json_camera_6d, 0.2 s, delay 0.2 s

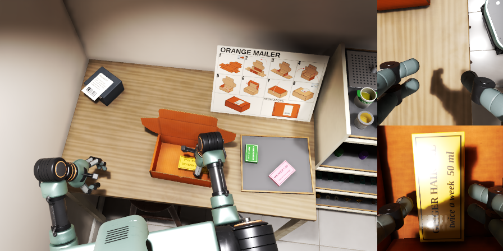R 33 149 1429, -17 40 90, 17 -89 42, 57, tips 0 -37 146, 12 37 147, -12 37 146. L -310 175 1266, 36 20 91, -21 97 -13, 43, tips 0 31 145, 12 -29 147, -12 -30 146. Base. Camera 1398, 0 -42 -91
{"right": {"position": [0.033, 0.149, 1.429], "rotation": [-0.972, -0.221, -0.085, 0.166, -0.892, 0.421], "gripper": 0.057, "thumb": [0.000, -0.037, 0.146], "index": [0.012, 0.037, 0.147], "middle": [-0.012, 0.037, 0.146]}, "left": {"position": [-0.310, 0.175, 1.266], "rotation": [0.908, 0.142, -0.394, -0.209, 0.969, -0.133], "gripper": 0.043, "thumb": [0.000, 0.031, 0.145], "index": [0.012, -0.029, 0.147], "middle": [-0.012, -0.030, 0.146]}, "base": [0.000, 0.000, 0.000]}

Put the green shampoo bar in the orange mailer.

{"right": {"position": [0.059, 0.127, 1.349], "rotation": [-0.972, -0.221, -0.084, 0.167, -0.891, 0.421], "gripper": 0.066, "thumb": [0.000, -0.042, 0.146], "index": [0.012, 0.041, 0.147], "middle": [-0.012, 0.041, 0.146]}, "left": {"position": [-0.310, 0.175, 1.266], "rotation": [0.908, 0.142, -0.394, -0.209, 0.969, -0.132], "gripper": 0.044, "thumb": [0.000, 0.031, 0.145], "index": [0.012, -0.030, 0.147], "middle": [-0.012, -0.030, 0.147]}, "base": [0.000, 0.000, 0.000]}
